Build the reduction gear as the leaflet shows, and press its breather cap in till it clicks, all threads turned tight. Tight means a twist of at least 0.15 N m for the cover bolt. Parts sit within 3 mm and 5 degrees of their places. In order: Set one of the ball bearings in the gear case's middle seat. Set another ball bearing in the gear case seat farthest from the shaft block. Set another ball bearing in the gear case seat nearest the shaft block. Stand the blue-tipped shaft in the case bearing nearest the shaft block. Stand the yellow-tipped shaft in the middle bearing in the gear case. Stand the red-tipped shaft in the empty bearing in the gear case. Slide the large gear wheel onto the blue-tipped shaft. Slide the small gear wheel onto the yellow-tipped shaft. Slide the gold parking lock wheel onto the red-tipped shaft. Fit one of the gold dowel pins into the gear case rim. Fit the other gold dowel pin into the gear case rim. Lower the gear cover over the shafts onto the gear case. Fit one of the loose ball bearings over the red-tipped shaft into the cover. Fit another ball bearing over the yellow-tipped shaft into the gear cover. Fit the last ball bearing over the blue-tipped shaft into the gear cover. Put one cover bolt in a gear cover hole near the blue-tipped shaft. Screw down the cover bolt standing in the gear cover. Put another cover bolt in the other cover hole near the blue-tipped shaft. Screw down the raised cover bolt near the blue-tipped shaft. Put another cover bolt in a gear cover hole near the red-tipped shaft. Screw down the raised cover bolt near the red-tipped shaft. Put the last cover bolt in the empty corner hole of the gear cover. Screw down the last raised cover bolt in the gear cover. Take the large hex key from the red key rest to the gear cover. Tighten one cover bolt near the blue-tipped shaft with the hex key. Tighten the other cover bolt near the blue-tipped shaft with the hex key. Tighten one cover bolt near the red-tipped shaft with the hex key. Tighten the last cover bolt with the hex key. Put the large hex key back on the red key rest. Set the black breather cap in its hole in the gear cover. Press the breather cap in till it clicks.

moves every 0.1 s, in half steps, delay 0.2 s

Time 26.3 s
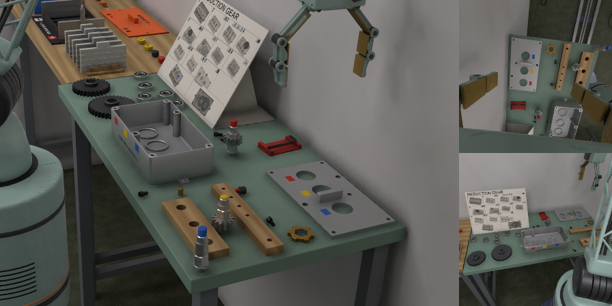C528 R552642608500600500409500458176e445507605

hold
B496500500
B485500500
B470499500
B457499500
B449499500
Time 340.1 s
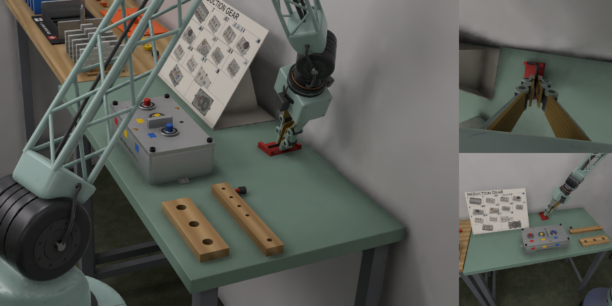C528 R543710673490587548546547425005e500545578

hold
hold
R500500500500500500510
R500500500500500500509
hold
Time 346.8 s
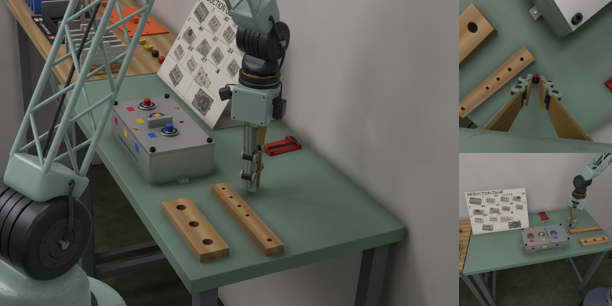C528 R521709619499600500541501591017e478528566

R507506502500536500500
R507506502500526500500
R504506502500516500500
R502504499502508499500
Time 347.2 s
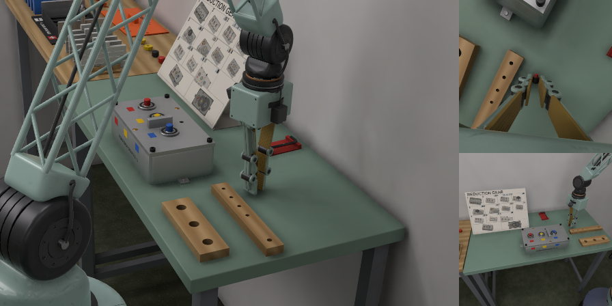C528 R523711620500600500570500572017e480530567

R502504499502504499500
hold
hold
hold
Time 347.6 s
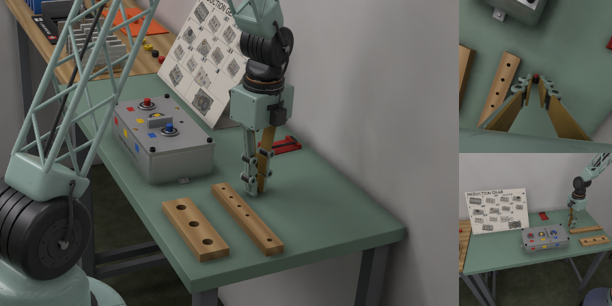C528 R523712619500600500573500569017e481530567

R500500500498500501517
hold
R501500502500500500500
R500500500
hold
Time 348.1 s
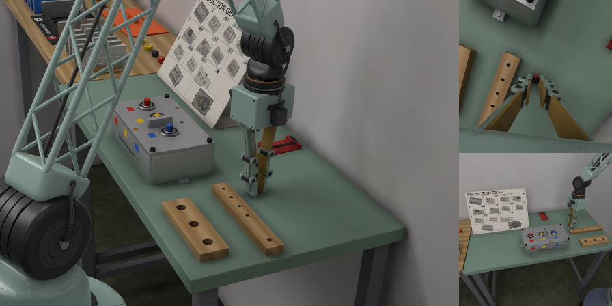C528 R523712620500600500573501569017e481530567

hold
R500498500
R500484500502500503500
R500470500507500505500
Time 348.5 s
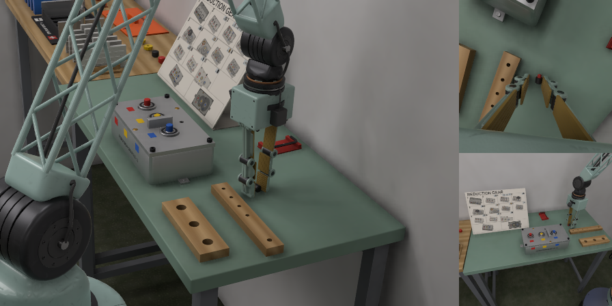C528 R523712620500600500573500569034e481530567

R502474496514500514500
R502490496523500523500
R506498495527500527500
R503496495530500528500
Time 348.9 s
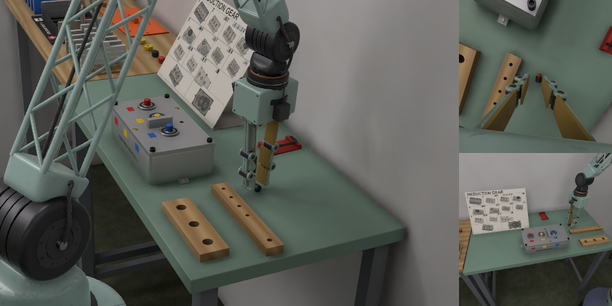C528 R523707619495600505573500569034e481528562

R506498495531500529500
R506498495535500534500
R505498496537500537500
R506500495541502539500
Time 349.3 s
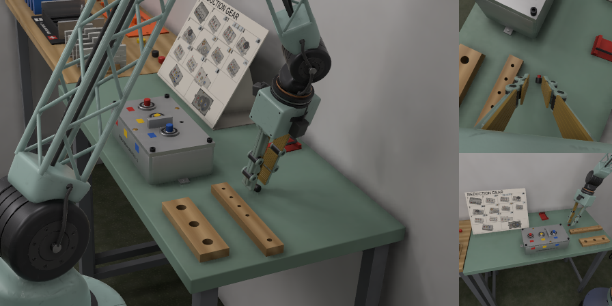C528 R524706618473592528572500569034e497531553

R505500496541502539500
R506502498541500539500
R503500498540500537500
R503502498537500534500
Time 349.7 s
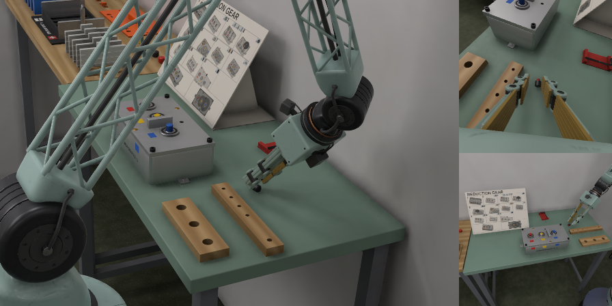C528 R525706617454574549573500569034e514540549

R499502498531500529500
R500504500523500523500
R499502498518500516500
R497502500513500513500
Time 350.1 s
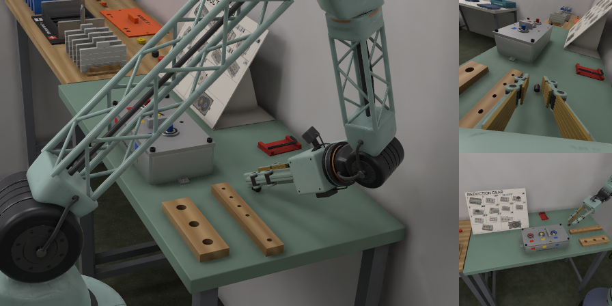C528 R526706617438545565573500569034e539559546

R498502501507502509500
hold
R499500498
hold
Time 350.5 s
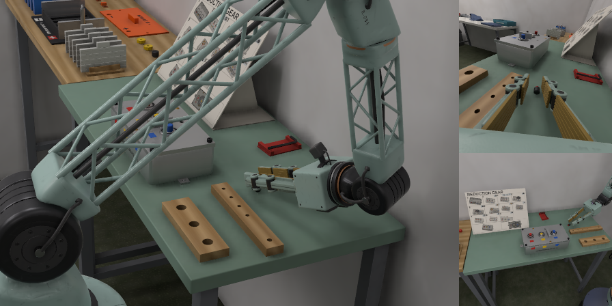C528 R526706617436535568573500569034e544565546

hold
R505510503
R512522508
R511526507
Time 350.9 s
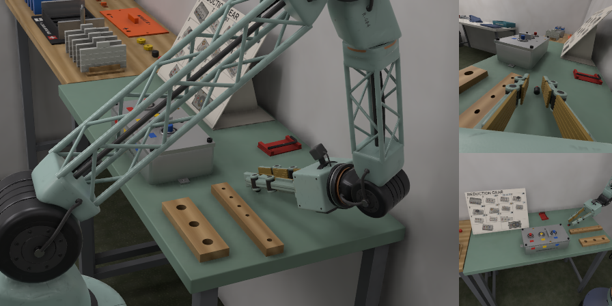C528 R526707617436534569573500568034e545566546

R504520502
R502514499
R500510500500500500500
R500504500
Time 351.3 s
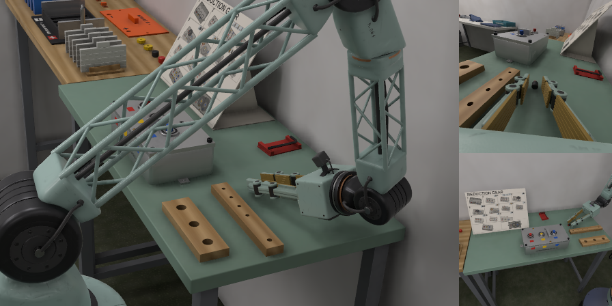C528 R527712618436534568573500568034e548570548

hold
hold
hold
R500500500500500500466
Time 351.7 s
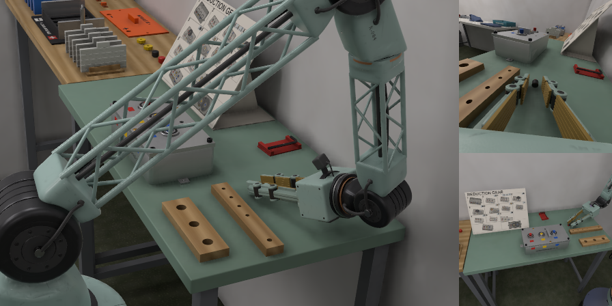C528 R527712618435534568573500569034e549571548

hold
hold
hold
hold
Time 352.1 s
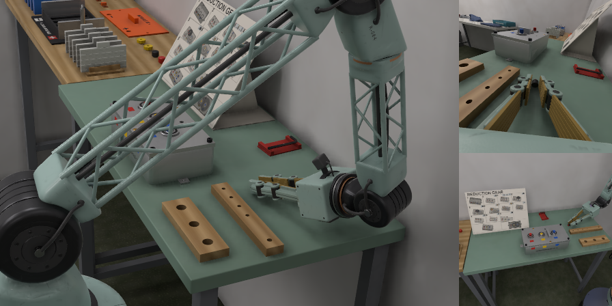C528 R528712618435534568573500569017e549571548

hold
R500496500
R500474500
R498450501502498496500
R494432505509490483500
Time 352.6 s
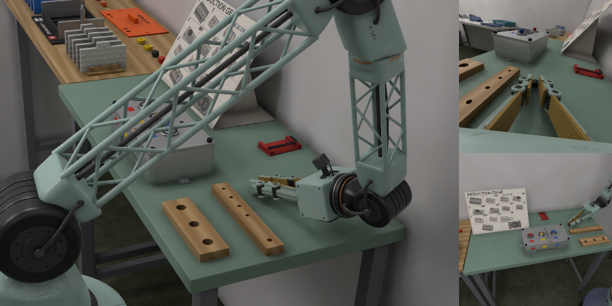C528 R528712618435534568573500569016e549571548

R488426514516482469500
R481436521524472456500
R474452526532466447500
R472468530533462445500
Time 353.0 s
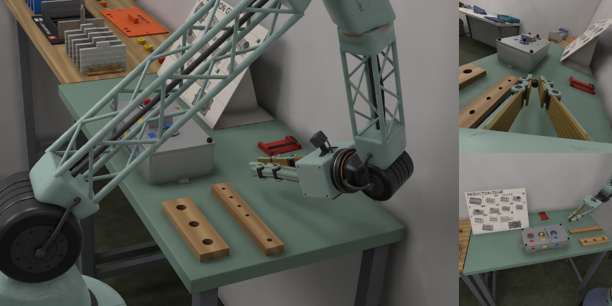C528 R526696620436540565564482574016e533553547

R471476531533460445500
R471482531533458448500
R470488529531458449500
R470492529531456449500
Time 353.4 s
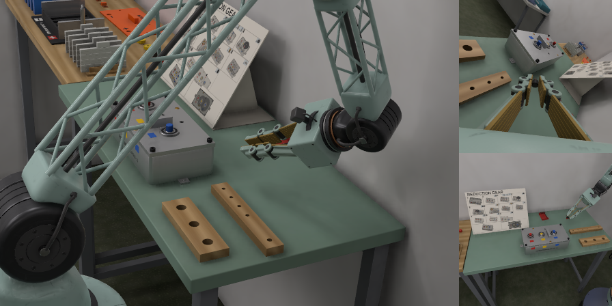C528 R520690626436550558530447579016e522545550

R470492529530454451500
R472494530529450454500
R472496530528448455500
R474496528529446456500
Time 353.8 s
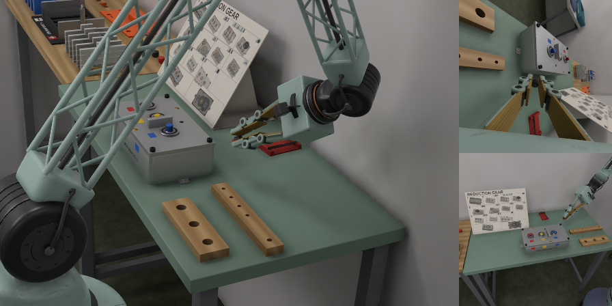C528 R513688633439563548473426562016e506537556

R473496527529444459500
R473496527527444460500
R471494528526442462500
R472494530525440464500
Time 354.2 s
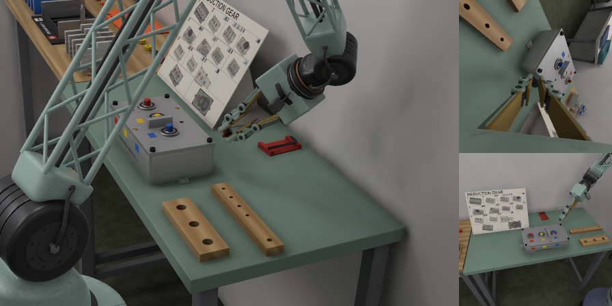C528 R508687638442571539434431530016e499535559

R472496530525438467500
R471498528525436470500
R471496528525436470500
R470496529522434473500
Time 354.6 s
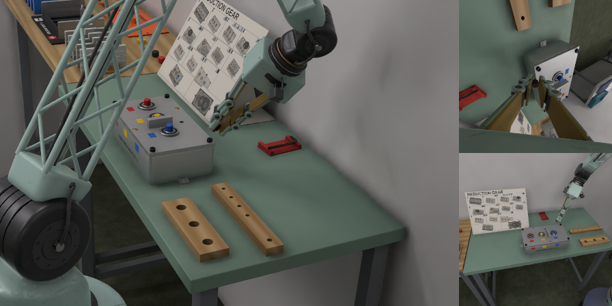C528 R501686645447580528415451481016e489532564

R468496531520434474500
R468498533518432478500
R468496533519430479500
R466498535518430483500
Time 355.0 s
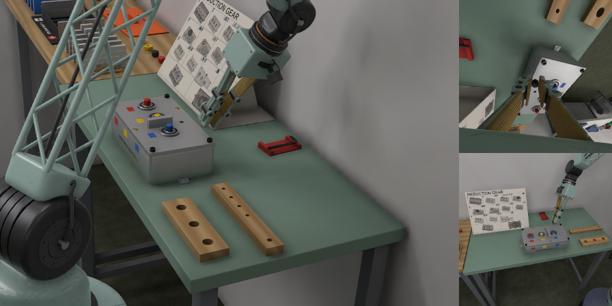C528 R494685652455588515434478428016e479531571

R463498534516432485500
R466500535513440487500
R470500529511448491500
R476502524509460495500
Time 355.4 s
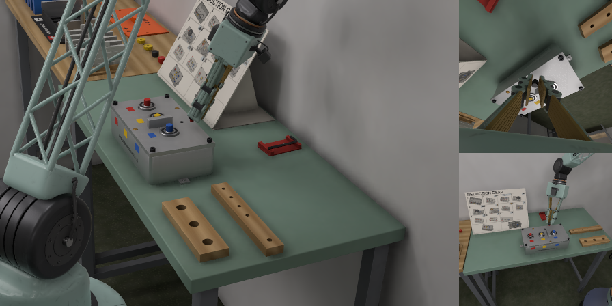C528 R487685659461592504473493404016e473532577

R481504518506472498500
R489504512504484499500
R495506507
R498504501500498500500
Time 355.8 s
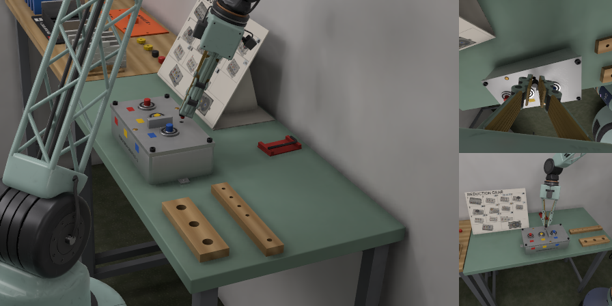C528 R482685664466594498505500400016e468534582

hold
hold
hold
R500504500
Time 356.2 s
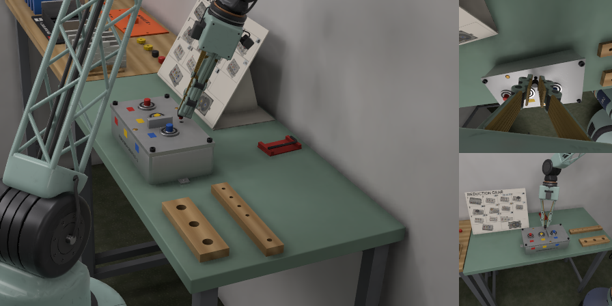C528 R481686665466594497509500400016e468535584

R502508499
R502512499
R502512499
R501510502
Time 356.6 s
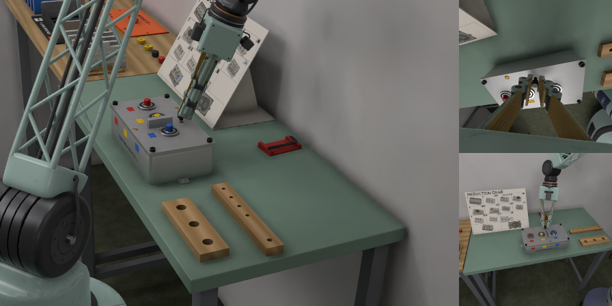C528 R481687665466594497509500400016e468535584

R501508502
hold
R500502500
hold
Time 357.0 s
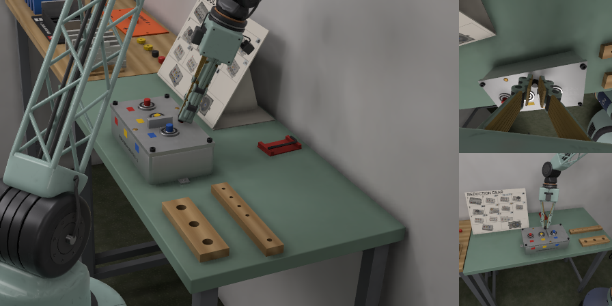C528 R481689665466594497509500400016e469536585

hold
R500500500500500500510
hold
hold
hold
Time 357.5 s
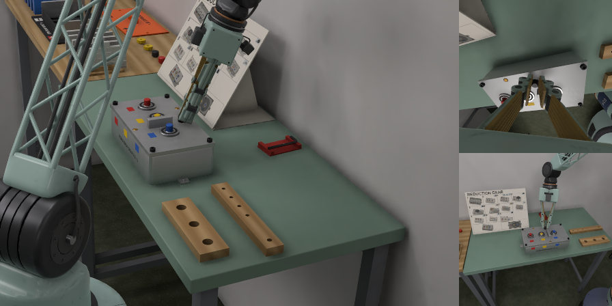C528 R481689665466594497509500400016e469536585

hold
hold
R500488500500500497500
R500470500501500494500
R494458499502500483500
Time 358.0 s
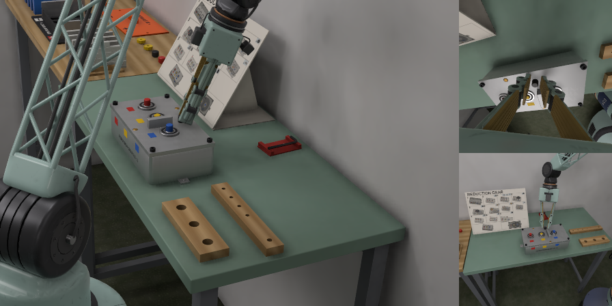C528 R481689665466594497509500400027e469536585

R492460499502500468500
R487472500502498460500
R488490502501498463500
R490510503500500472500
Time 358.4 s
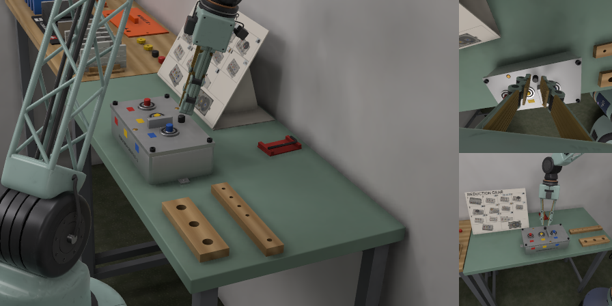C528 R480682665478597498508500400027e461530579

R493520501502500483500
R498522501501500492500
R499516498500500497500
R500508500
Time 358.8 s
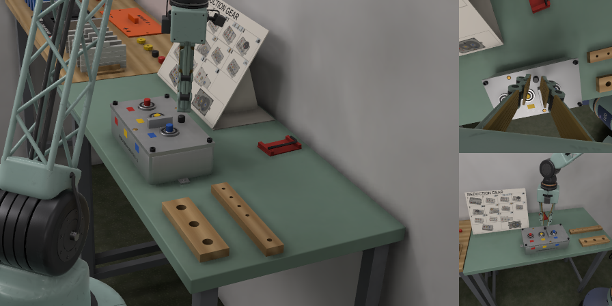C528 R478683665499600500509500400027e451527576

hold
R500500500
hold
hold
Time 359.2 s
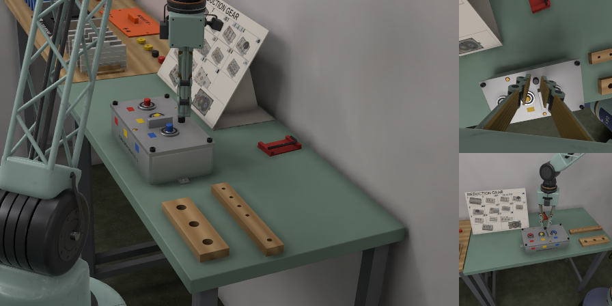C528 R479685665500600500509500400027e451527577

R500502500500500500473
R499506498
R499506498
R500506500
R500506500
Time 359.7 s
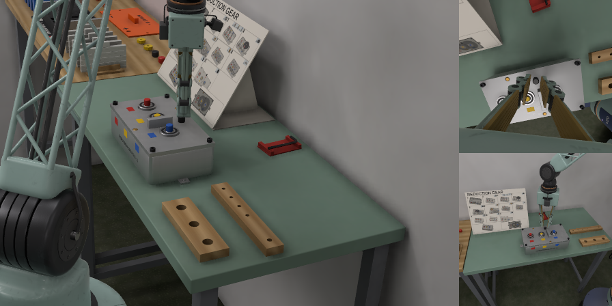C528 R478686665500600500509500400021e451527577

R500506500
R500504500
R500504500
R500506500
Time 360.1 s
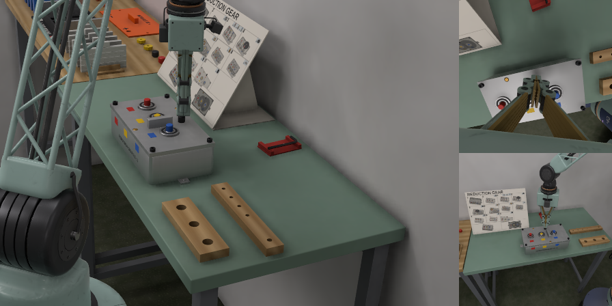C528 R478687665500600500509500400000e451528578

R500508500
R500510500
R500514500
R500518500
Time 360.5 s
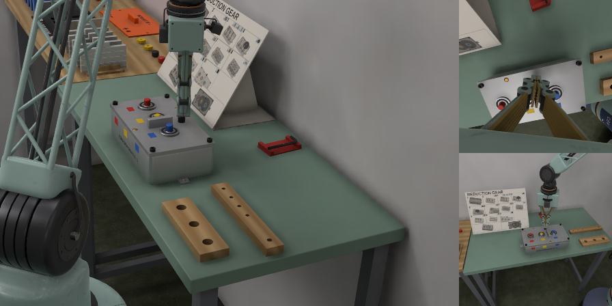C528 R478687665500600500509500400000e451528578

R500520500
R500522500
R500524500
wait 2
R499494498500500500540
R499460498500500500540
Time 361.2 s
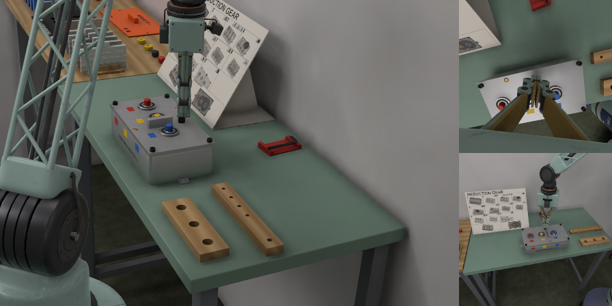C528 R478688665500600500509500400000e452528579

R497420490502500499540
R493400482500500500540
R492400471500500500540
R490408462497500500540
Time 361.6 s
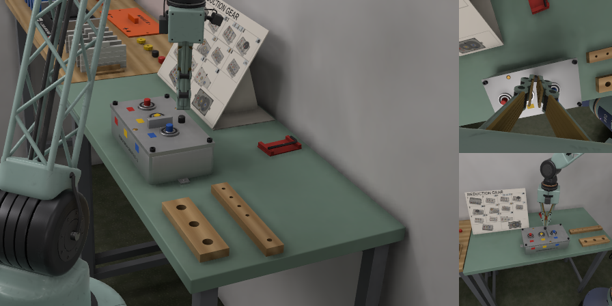C528 R478679664500600500509500400015e450525573

R489420457
R489438463
R491454469
R493466475498500501500
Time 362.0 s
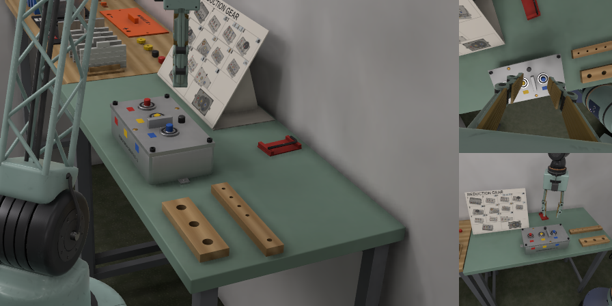C528 R476657656500600501509501400069e444516554

R498480484
R498488491
R499496498
hold
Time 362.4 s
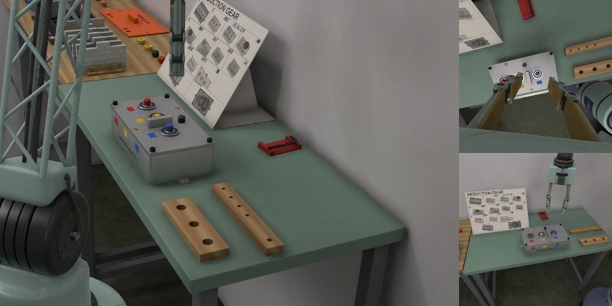C528 R474650651500600501509501400069e442514549

hold
hold
hold
hold
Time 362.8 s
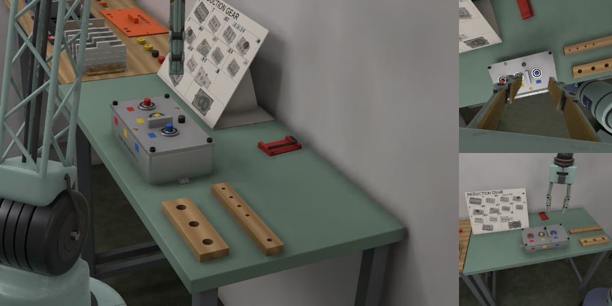C528 R474650651500600500509500400069e442514549

hold
hold
hold
hold
